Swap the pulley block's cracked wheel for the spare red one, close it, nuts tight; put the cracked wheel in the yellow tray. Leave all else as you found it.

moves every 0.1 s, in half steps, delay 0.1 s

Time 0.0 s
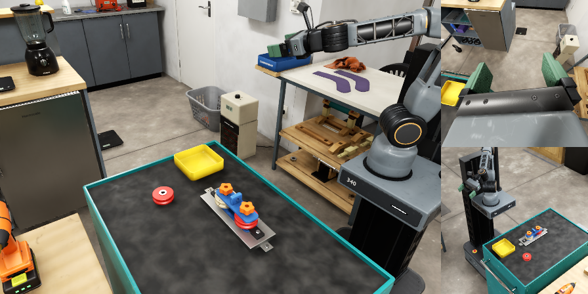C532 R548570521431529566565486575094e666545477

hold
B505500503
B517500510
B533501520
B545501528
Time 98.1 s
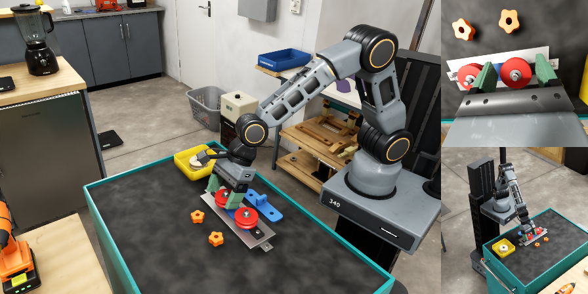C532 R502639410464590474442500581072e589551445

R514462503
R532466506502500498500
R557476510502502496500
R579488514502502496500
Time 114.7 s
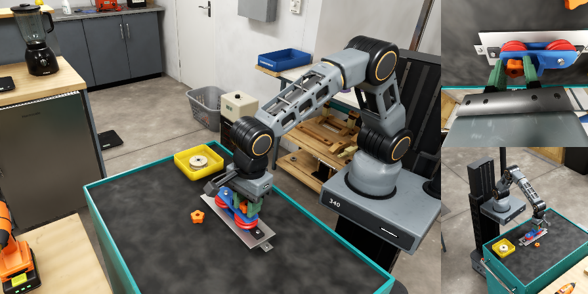C532 R517633394500600500431500572032e586555435

R500500500500502500508
hold
R500500500500496500500
R500500500500476500500
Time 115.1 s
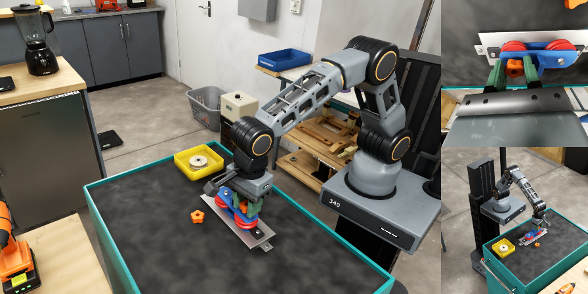C532 R517633394500600500431500573038e586555435

R500500500500452500500
R500500500500424500500
R500500500500400500500
R500500500500390500500
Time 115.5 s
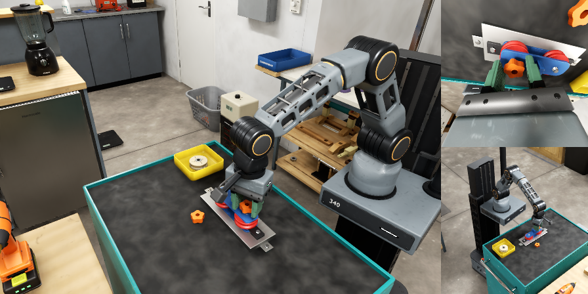C532 R517633394500600500411500546040e586555435

R500500500500388500500
R500500500500388500500
R500500500500388502500
R500500500500388502500
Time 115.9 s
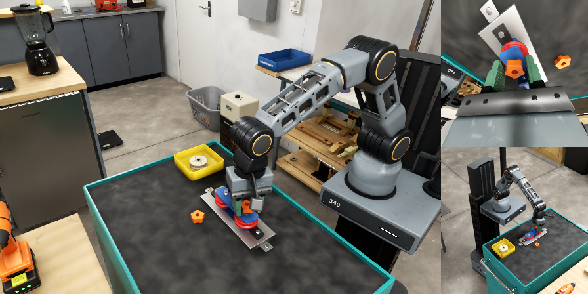C532 R517633394500600500406500466040e586555435

R500498500502388500500
R500500500502388500500
R500500500500388500500
R500500500500388500500
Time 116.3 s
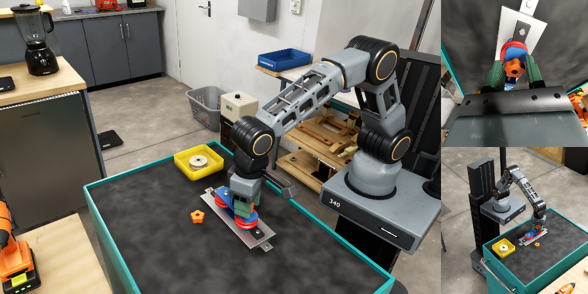C532 R517633394500600500462500407040e586555435

R500500500500388500500
R500500500502388500500
R500500500502388500500
R500500500500388500500
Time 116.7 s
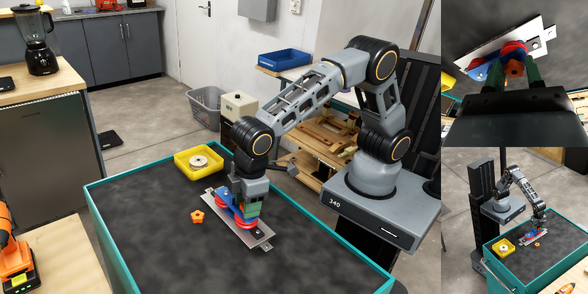C532 R517633394500600500543500410040e586555435

R500500500500388500500
R500500502500388500500
R500500500502388500500
R500500500502388500500
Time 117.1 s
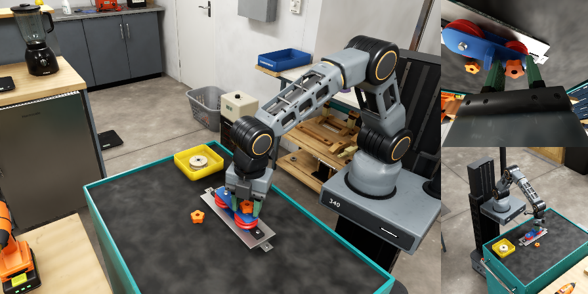C532 R517633394500600500596500471040e586555435

R500500500500386500500
R500500500500388500500
R500500500500388502500
R500500500500388502500
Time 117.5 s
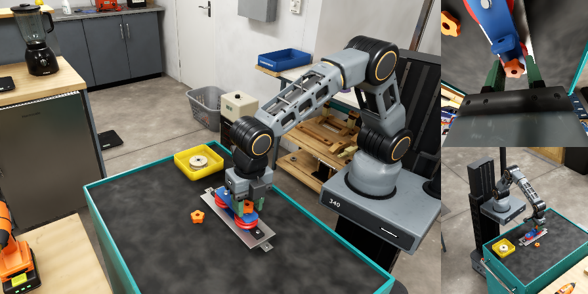C532 R517633394501600500586500551040e586555435

R500500500500388500500
R500500500502388500500
R500500500502392500460
R500500500500410500500
